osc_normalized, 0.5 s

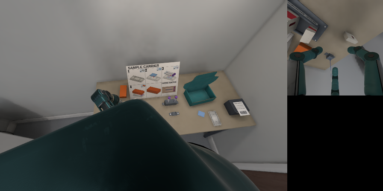R 2 489 917, -19 26 -95, -97 11 22, 77, tips 0 -47 153, 41 23 152, -40 23 153. Base. Head 64 60. Camera 59 60 1690, 22 45 -87, 90 -44 0

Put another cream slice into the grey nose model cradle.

[-0.296, -0.064, -0.156, 0.074, 0.106, -0.526, -0.05, 0.000, 0.000, 0.000, 0.000, 0.000, 0.000, 0.000, 0.000, 0.000, 0.000, 0.000, 0.000, 0.000, 0.000]
